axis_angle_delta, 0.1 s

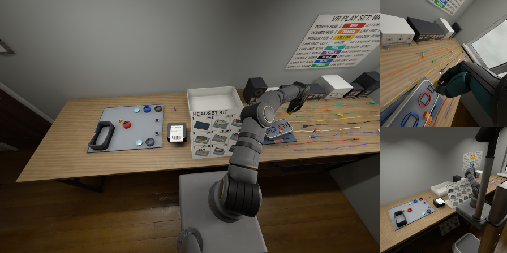R 475 -479 961, 0 0 -100, 19 -98 0, 7, tips 13 30 104, 18 50 105, 3 50 105. Base. Head -5 55. Camera 12 151 1540, 57 -5 -82, -9 -100 0

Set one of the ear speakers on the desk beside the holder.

position: -1.0 -1.1 -0.1; rotation: -0.15 0.01 -0.99 2.0; gripper: 0.0; thumb: 0.1 1.4 -0.5; index: 0.0 -0.9 -0.3; middle: 0.0 -0.5 -0.2
base: 0.0 0.0 0.0
